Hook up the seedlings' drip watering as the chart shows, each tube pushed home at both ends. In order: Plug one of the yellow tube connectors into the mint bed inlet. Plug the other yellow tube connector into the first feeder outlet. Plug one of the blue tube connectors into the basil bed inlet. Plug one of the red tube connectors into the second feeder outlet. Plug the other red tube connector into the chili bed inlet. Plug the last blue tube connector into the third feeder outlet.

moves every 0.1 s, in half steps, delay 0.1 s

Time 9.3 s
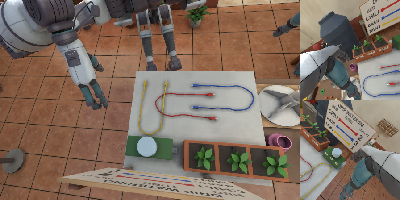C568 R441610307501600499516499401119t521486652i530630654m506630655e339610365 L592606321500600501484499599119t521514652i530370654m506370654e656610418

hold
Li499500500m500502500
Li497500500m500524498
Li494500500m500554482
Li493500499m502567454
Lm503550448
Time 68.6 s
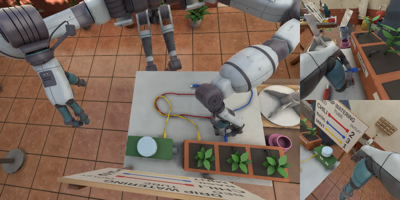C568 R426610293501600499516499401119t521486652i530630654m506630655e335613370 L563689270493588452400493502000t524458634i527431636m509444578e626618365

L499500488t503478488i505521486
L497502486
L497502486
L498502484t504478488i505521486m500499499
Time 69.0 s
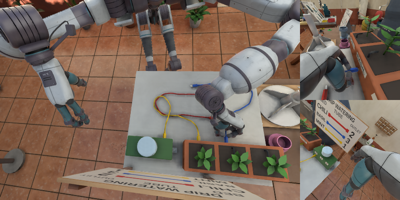C568 R426610293501600499516499401119t521486652i530630654m506630655e335613370 L563689269493588452400493502000t523457634i527432636m509445579e625618364

L498502482
L496502480
L496502478
hold
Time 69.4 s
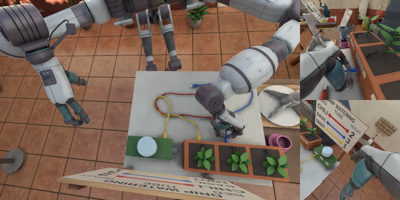C568 R426610293501600499516499401119t521486652i530630654m506630655e335613370 L563690268493588452400493501000t522456634i527432636m509444578e625619364

hold
L494500483
L493496485
L492498483
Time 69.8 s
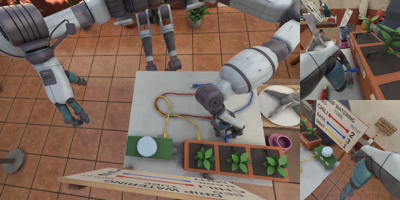C568 R426610293500600499516499401119t521486652i530630654m506630655e335613370 L563689268493587451400493501000t522456634i527432636m509444578e625619363

L493500485
L494500481
L494502477
hold
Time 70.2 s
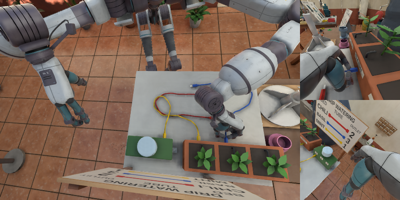C568 R426610293500600499516499401119t521486652i530630654m506630655e335613370 L563689267494588452400493501000t522456634i527432636m509444578e624619363

L494502477
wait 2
L496502483
L497500490
L498500498
L500500504
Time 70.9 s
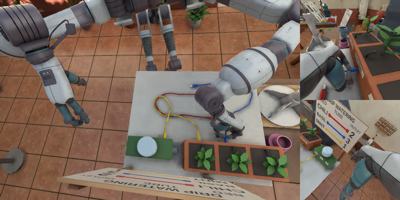C568 R426610293501600499516499401119t521486652i530630654m506630655e335613370 L563689267493587452400493501000t522456634i527432636m509444578e624619363

L500500504
hold
hold
Rm500499500
Ri497500500m500482500
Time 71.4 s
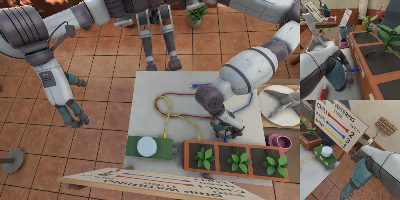C568 R426610293501600499516499401119t521486652i530630654m506630655e335613370 L563689268493588452400493501000t523456634i527432636m509444578e625619363

Ri494500500m500450485
Ri493500499m502433457
Ri494500499m503445442
Rm503473455
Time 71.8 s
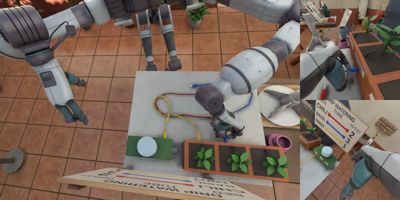C568 R426610293501600499516499401098t521486652i525629653m506581639e335613370 L563689268493588452400493502000t523456634i527432636m509444578e625619363

Ri499500500
Rm500499493
hold
hold
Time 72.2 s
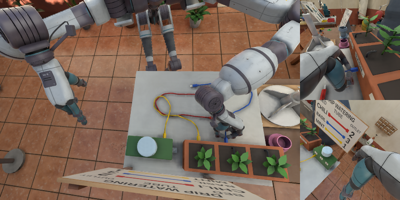C568 R426610293501600499516499401085t521486652i522629653m509554594e335613370 L563689268493588452400493502000t523456634i527432636m509444578e625619363

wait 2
Ri500497501 Lt504478487i505522486
Rt500504501i500490502 L500498502t503481489i504518488m500501502
Rt500507502i500487502 L500500500t502493495i501505495m500501506
Rt500510501i500486501 Lt501505500i499490499m500503510
R502500500t500511501i500489500 L500498500t500509501i498486499m500501510
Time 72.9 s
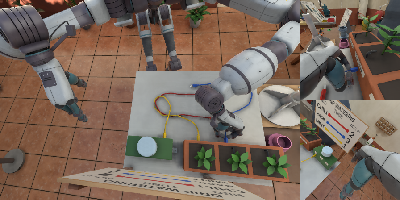C568 R426610293501600499516499401075t522491653i522618655m508555593e335613370 L563690268493588452400493502000t524456634i527432635m509445582e625619363

R510506501500500498500t500511500i500489500 L502492504t500511502i498485500m500500508
R522514500500502496500t500510500i500490496 L503484512t500507500i499492501m500499505
R544528500501504494500t500510500i501489490 L504470522t501502498i500498500
R564540502501506492500t500509499i502490485 L505454533500504500500t500499498e520472524
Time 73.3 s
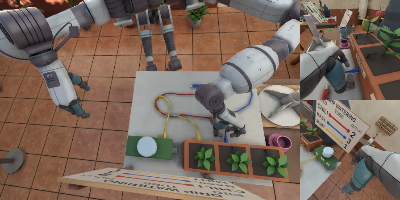C568 R429612293502600499515499401054t522504654i522603653m508555593e336614370 L563687269493588452400493502015t524466634i526417635m509446592e626618364

R580550504501506490500t500509495i502491484 L507440553500510500500i500501500e536462544
R586554502501506488500t501510489i502491490 L513432570500516500500
R592556505501506486500t502510484i501495495 L519428570500526500500
R592558503501508486500t502509484i501497499e528514459 L524432559500534500500
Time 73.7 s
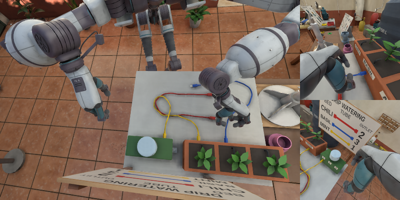C568 R446622293510600500510499401035t523517647i525590636m508555593e340615363 L565675281489587452401493510013t524465633i526418635m509446593e632612372

R592558503501508486500t501509490i500496500e532512457 L525436551500538500500
R590558501501508486500t500507496i500499500e537512455 L526438547502540500500
R590558503501506486500t500503501i501495498m500500498 L524434547500540500500
R590558503499506486500t500496500i500499500m500499500 L524434547500540500500
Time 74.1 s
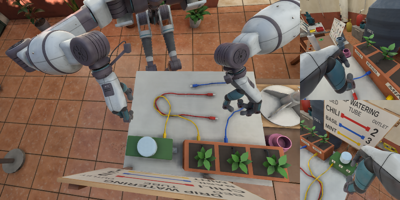C568 R465634293519598501505500400023t524528634i525587635m508555593e347618354 L569661291477588457407494536013t524465633i526418635m509446593e645608391

R590560503499508486500t500499499 L526438547500540500500
R590558503499508486500t500501498m500500501 L526438543500538500500
R592558503499506486500 L524444541500536500500e531506591
R592558503499506486500t500504500e557528453 L521448536500532500500e522502581
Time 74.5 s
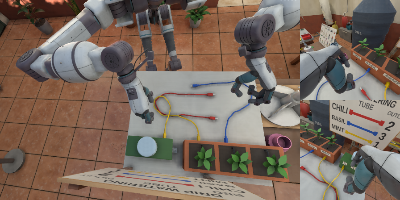C568 R484646294529596499500500400022t524527633i525586635m508554593e357623343 L573649301467588465420494560013t524465633i526418635m509446593e654608412

R590560503499508486500t501506499i501494498m500500498 L515462528500524502500
R590558503499508486500t500501500i500499500m501500500 L510476517500516502500
R590560503499508486500t500501500i500499500m500499500 L505490507
R590558501497506486500i500503501m500500501
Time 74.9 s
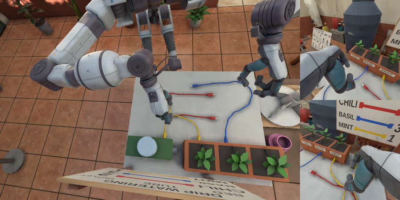C568 R503658294538593498494500400017t524531633i526583635m509554592e369630334 L576642306462588470430494572013t524465633i526418635m509446593e657609424

R590558501497506486500i500502500
R590560503497508486500e570544467
R586560502497508488500
R582560504497508488500
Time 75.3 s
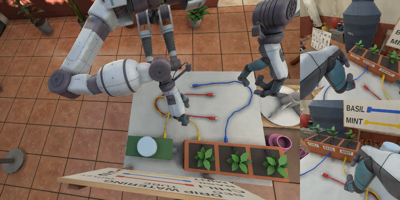C568 R523670294547588495489500401018t524531633i526585635m509554593e384640326 L576641306462587470430494572013t524465633i526418635m509446593e658609425

R572562503499506488500
R562564502499506488500
R550560501497506490500
R540554502497506490500
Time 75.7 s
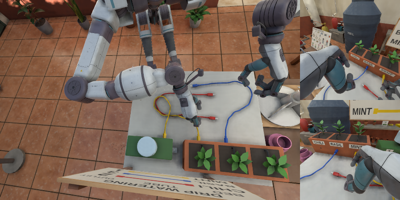C568 R537682294553584493485501401018t524531633i526585635m509554593e397650322 L576642306462587470430494571013t524465633i526418635m509446593e658609425

R528540501
R516524500498502496500
R508510501
hold
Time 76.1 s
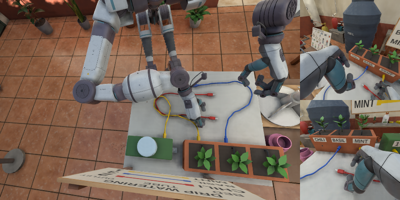C568 R543689294556582490483500401018t524531633i526585635m509554593e402658322 L576641306462587470430494571013t524465633i526418635m509446593e658609425

hold
hold
R504502498
R510504497
R523506494500502500500
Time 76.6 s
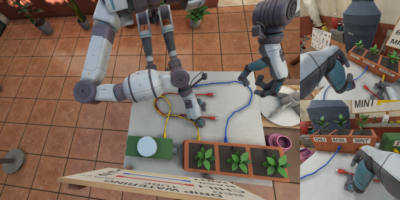C568 R543690294556582490483500401018t524531633i526585635m509554593e402658322 L576641306462587470430494572013t524465633i526418635m509446593e658609425

R531510493
R529518495500502500500
R518526496
R508526497
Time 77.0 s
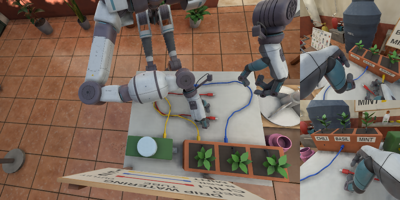C568 R549693293556582490482500402018t524531633i526585635m509554593e408660321 L576642306462587470430494571013t524465633i526418635m509446593e658609425

R504520500
R502512500
R502508500
hold
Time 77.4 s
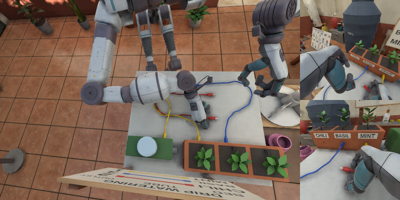C568 R550696293556582489481500402018t524531633i526585635m509554593e409662321 L576641306462587470430494572013t524465633i526418635m509446593e658609425

hold
hold
Rt500499500
Rt500503500i500497500
R500496500t500505500i500495500
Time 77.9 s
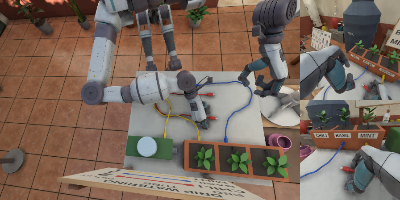C568 R550697293556582489481500402018t524531633i526585635m509554593e409662321 L576641306462587470430494572013t524465633i526418635m509446593e658609425

hold
R500496500i501496500
Ri501496500
Rt500501500i501496500
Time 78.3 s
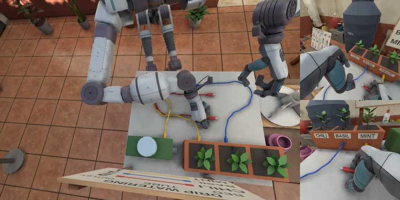C568 R550696293556582489481500402011t524536633i526581635m509554593e409662321 L576641306462587470430494572013t524465633i526418635m509446593e658609425

Rt500502500i500496500
Rt500503500i500496500
Rt500503500i500496500
Rt500504500i501496500
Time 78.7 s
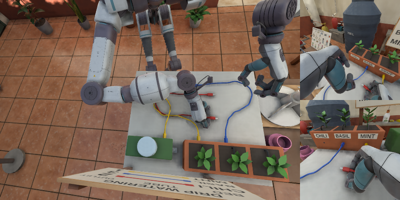C568 R550696293556582489481500402007t524538633i527576635m509554593e409662321 L576641306462587470430494572013t524465633i526418635m509446593e658609425

Rt500504500i501496500
Rt500504500i501496501
Rt500504500i500496501
Rt500504500i500495500
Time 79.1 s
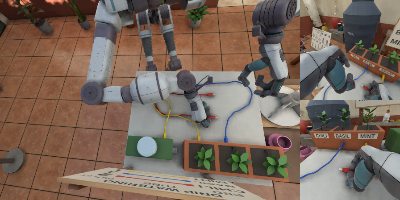C568 R550696293556582489481500402000t524542633i528571635m509554593e409662321 L576641306462587470430494572013t524465633i526418635m509446593e658609425

Rt500501498i500498498
Rt501505497i501495496m500500497
R500498500t501509495i502492494m500499496
R500490500i502491495
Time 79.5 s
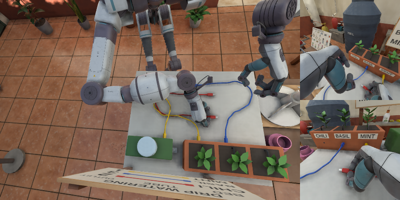C568 R550696293556582489481500402000t524542633i527570636m509554591e409662321 L576641306462587470430494572013t524465633i526418635m509446593e658609425

R500478498t501511495i502490495m500500496
R500466498m500500496
R500464500m500500496
R500472502m500500496
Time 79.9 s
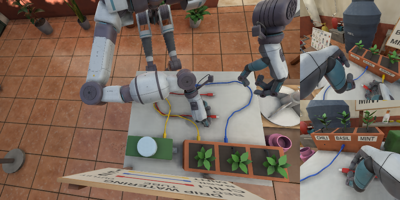C568 R550691293557582489481500402000t524543633i528570636m509554586e409659320 L576641306462587470430494572013t524465633i526418635m509446593e658609425

R500484500
Rm500500496
hold
Rt501510496m500501497
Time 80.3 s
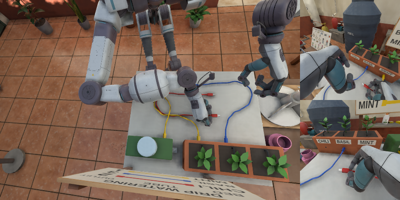C568 R550688293556582489481500402000t524543633i528570636m509554583e410658320 L576641306462587470430494572013t524465633i526418635m509446593e658609425

hold
R498498500500502500500
R492496501500506500500m500501499
R480492502500514500500
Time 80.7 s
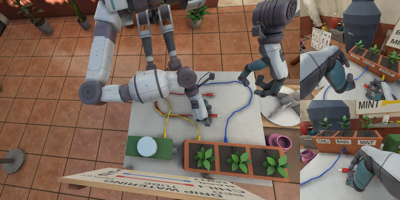C568 R550688293556582489481500402000t524543634i528570636m509555580e410658320 L576641306462587470430494572013t524465633i526418635m509446593e658609425

R466488501502524502500e500490496
R454486501502532504500
R447484503504536504500e507482495
R443486503504538504500e505460490
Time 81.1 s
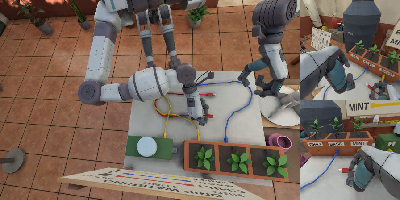C568 R543686293554582482467501406000t524543634i528570636m509556579e409657319 L576642306461587470430494572013t524465633i526418635m509446593e658609425

R441488502504540504500e504434484
R440494502504540504500e504422484
R438496502504540504500e503422486
R438498502504540504500e503426490
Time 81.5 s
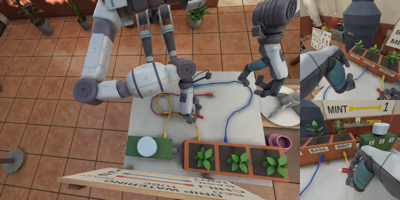C568 R529684293545584469440503420000t524543634i528570636m509556579e409643317 L576641306461587470430494572013t524465633i526418635m509446593e658609425

R438500502506540505500e505428492
R438502502506540505500e505428494
R436504502506538505500e502428496
R436502502506538505500e502428498
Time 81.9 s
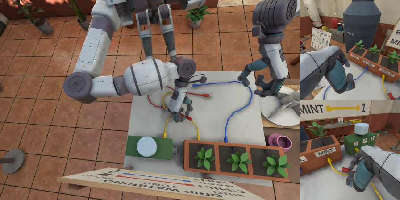C568 R518684293536585461422504437000t524543634i528570636m509556579e409632316 L576641306462587470430494572013t524465633i526418635m509446593e658609425

R436500500508540505500e504430500
R436500500506540503500e502432504
R436500502506540503500e499432506
R436502502506540503500e497430508
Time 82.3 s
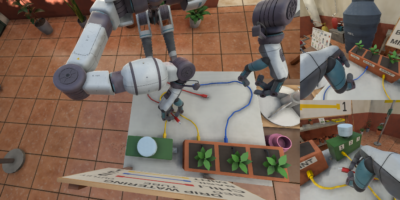C568 R504684293524586455408505460000t524543634i528570636m509556579e408618316 L576641306461587470430494572013t524465633i526418635m509446593e658609425

R436502502506540503500e497432510
R438500500506540501500e499434512 Le500500500
R438500500506540501500e499432514
R438506496506540501500e501440514
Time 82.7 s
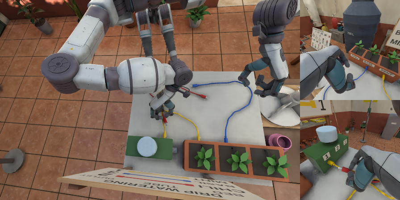C568 R491684293511587453401506487000t524543634i528570636m509556579e407605318 L576641306461587470430494572013t524465633i526418635m509446593e658608425

R441504484506540501500e500434516
R452512477506534501500e505456511
R473516467504526500500e510488501
R489518467502516500500
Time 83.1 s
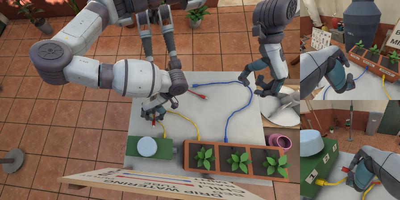C568 R479686291499589454401506514000t524543634i528570636m509556579e407593321 L576641306462587470430494572013t524465633i526418635m509446593e658609425

R497514474502508500500
R499506486t501510495i501490494
Ri501491495
hold
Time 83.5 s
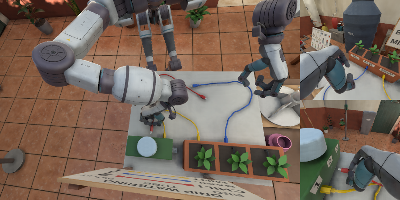C568 R477689285496590456403506522000t524545633i528568635m509556579e408595320 L576642306462587470430494572013t524465633i526418635m509446593e658610425

hold
hold
R500498498498498500500
R500496496494496501500
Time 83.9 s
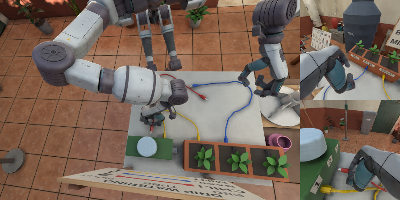C568 R477689285496590456403506522000t524545633i527568635m509556579e408595320 L576641306462587470430494572013t524465633i526418635m509446593e658610425

R499492492486492501500
R499490490482488502500
R499488488482488502500
R499490488484490502500
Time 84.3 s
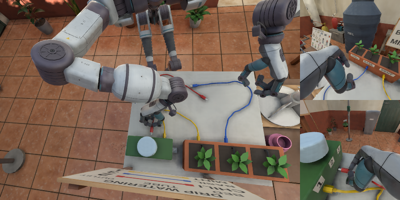C568 R477687283497586448402507516000t524545633i527568635m509556579e408593321 L576641306461587470430494572013t524465633i526418635m509446593e658610425

R499494488490494501500
R499498492
hold
hold
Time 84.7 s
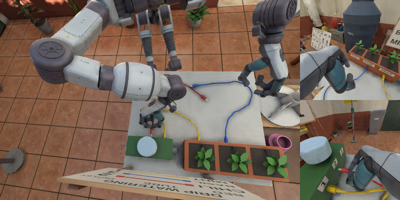C568 R477686281499582442401507511000t524545633i527568635m509556579e408592321 L576641306461587470430494572013t524465633i526418635m509446593e658610425

hold
hold
R500502498
R498502496
R498502496
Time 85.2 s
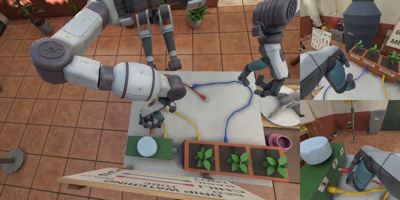C568 R477686281499581442401507511000t524545633i527568635m509556579e408592321 L576641306462587470430494572013t524465633i526418635m509446593e658610425

R498500496
R499500494
R499500492
R499500490
